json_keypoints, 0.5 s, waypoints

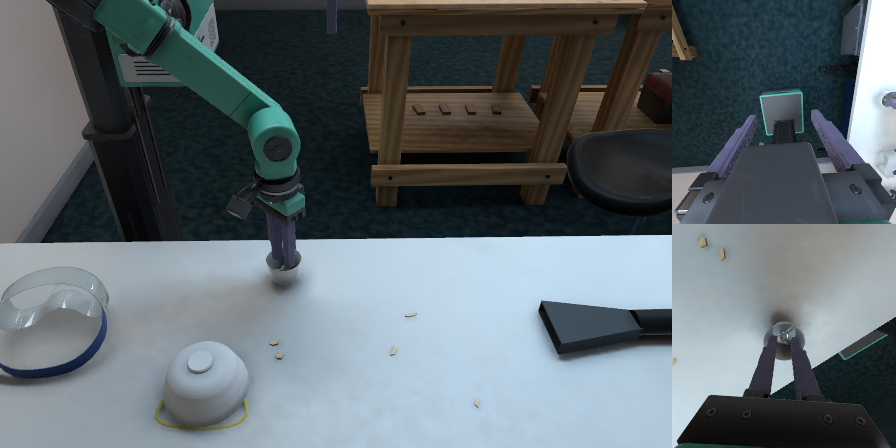R 299 -448 50, 0 0 -100, -71 71 0, 20. L 388 -47 318, 0 0 -100, 0 -100 0, 80. Camera 374 -1098 644, 2 78 -63, 100 -2 0
{"right": {"points": [299.4, -448.2, 170.1, 313.1, -462.0, 50.1, 284.8, -433.7, 50.2]}, "left": {"points": [388.5, -46.9, 438.0, 388.2, -96.7, 317.9, 388.3, 3.3, 318.1]}}

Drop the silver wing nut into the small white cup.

{"right": {"points": [273.0, -472.4, 252.3, 308.2, -508.3, 132.4, 237.5, -437.6, 132.2]}, "left": {"points": [388.4, -46.9, 438.0, 388.2, -96.8, 317.9, 388.3, 3.2, 318.0]}}
